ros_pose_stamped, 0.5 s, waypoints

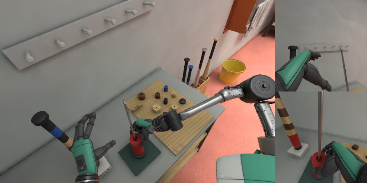R 537 57 187, -1 55 -84, 100 2 0, 33, tips 15 14 124, 15 78 125, 6 45 63, -10 43 56, -22 42 51. L 542 162 412, 55 -71 -44, -66 -5 -75, 96, tips 15 12 123, 21 -106 124, 4 -106 125, -13 -107 122, -28 -104 102. Base. Camera 265 175 839, 57 -35 -75, -63 -77 -11
right_pose: {position: {x: 0.5374, y: 0.0570, z: 0.1874}, orientation: {x: -0.672, y: -0.683, z: -0.203, w: 0.203}}
right_gripper: {position: 0.0327}
right_thumb: {thumb_x: 0.0150, thumb_y: 0.0137, thumb_z: 0.1243}
right_index: {index_x: 0.0147, index_y: 0.0782, index_z: 0.1254}
right_middle: {middle_x: 0.0062, middle_y: 0.0447, middle_z: 0.0630}
right_ring: {ring_x: -0.0103, ring_y: 0.0430, ring_z: 0.0561}
right_little: {little_x: -0.0220, little_y: 0.0419, little_z: 0.0506}
left_pose: {position: {x: 0.5416, y: 0.1617, z: 0.4120}, orientation: {x: -0.493, y: 0.690, z: -0.530, w: 0.017}}
left_gripper: {position: 0.0960}
left_thumb: {thumb_x: 0.0150, thumb_y: 0.0120, thumb_z: 0.1231}
left_index: {index_x: 0.0211, index_y: -0.1057, index_z: 0.1242}
left_middle: {middle_x: 0.0040, middle_y: -0.1062, middle_z: 0.1253}
left_ring: {ring_x: -0.0126, ring_y: -0.1069, ring_z: 0.1215}
left_little: {little_x: -0.0282, little_y: -0.1044, little_z: 0.1022}
base: {forward: 0.0000, left: 0.0000, turn_left: 0.000}

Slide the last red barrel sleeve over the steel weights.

right_pose: {position: {x: 0.5372, y: 0.0567, z: 0.1568}, orientation: {x: -0.673, y: -0.682, z: -0.199, w: 0.208}}
right_gripper: {position: 0.0178}
right_thumb: {thumb_x: 0.0159, thumb_y: 0.0316, thumb_z: 0.1215}
right_index: {index_x: 0.0172, index_y: 0.0596, index_z: 0.1224}
right_middle: {middle_x: 0.0062, middle_y: 0.0443, middle_z: 0.0631}
right_ring: {ring_x: -0.0104, ring_y: 0.0432, ring_z: 0.0560}
right_little: {little_x: -0.0215, little_y: 0.0415, little_z: 0.0509}
left_pose: {position: {x: 0.5413, y: 0.1614, z: 0.4123}, orientation: {x: -0.493, y: 0.690, z: -0.530, w: 0.017}}
left_index: {index_x: 0.0211, index_y: -0.1056, index_z: 0.1242}
